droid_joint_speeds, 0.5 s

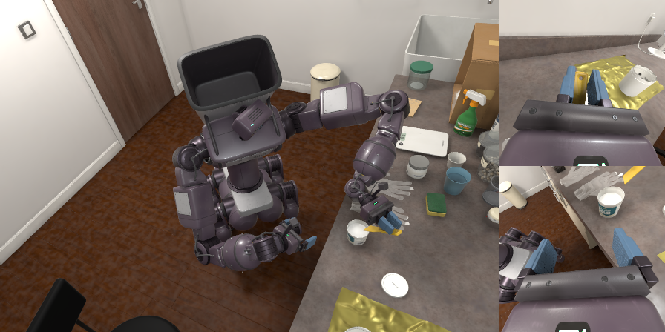R joints 76 20 -16 105 -90 87 -42, 633 72 148, -33 86 -38, 94 35 -1, 94. L joints -37 127 60 121 -2 -71 -60, 769 334 220, 97 22 -7, 22 -98 3, 23. Torso joints 70. Camera 1272 -186 1205, -69 12 -71, 30 95 -12

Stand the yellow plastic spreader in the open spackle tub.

[0.00, 0.00, 0.00, 0.00, 0.00, 0.00, 0.00, 0.00, -0.04, 0.03, -0.06, 0.11, -0.31, -0.17, 0.08, 1.00, 0.000]
